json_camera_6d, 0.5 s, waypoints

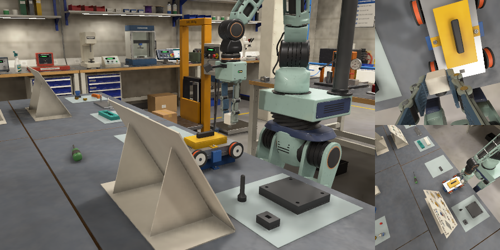R 145 -33 1150, 2 96 26, -54 -21 81, 35. Base. Camera 442, 0 -97 -26
{"arm": {"position": [0.145, -0.033, 1.150], "rotation": [-0.842, 0.156, -0.517, -0.540, -0.212, 0.815], "gripper": 0.035}, "base": [0.000, 0.000, 0.000]}

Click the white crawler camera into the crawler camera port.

{"arm": {"position": [0.137, -0.012, 1.224], "rotation": [-0.842, 0.159, -0.515, -0.539, -0.219, 0.814], "gripper": 0.000}, "base": [0.000, 0.000, 0.000]}
